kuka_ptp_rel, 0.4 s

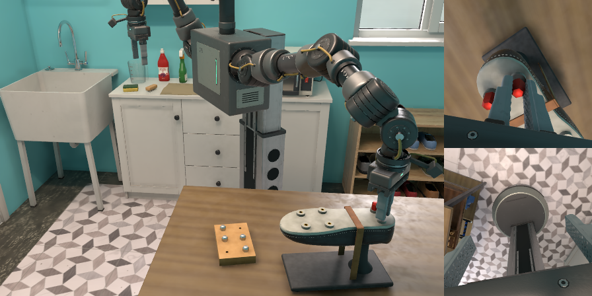R joints 159 7 -123 113 -40 54 -159, 381 -64 399, 0 0 -100, 0 -100 0, 110. L joints 13 111 -65 46 -64 49 154, 89 882 191, 0 0 -100, 93 36 0, 15. Torso joints 739. Camera 765 1437 726, -39 -82 -42, -90 44 -1

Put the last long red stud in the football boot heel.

R: PTP_REL {A1 0.02, A2 0.06, A3 -0.01, A4 0.06, A5 0.00, A6 -0.02, A7 -0.01}
L: PTP_REL {A1 0.79, A2 -0.06, A3 -0.28, A4 0.32, A5 -0.12, A6 -0.58, A7 0.02}
L: GRIP(9.4)
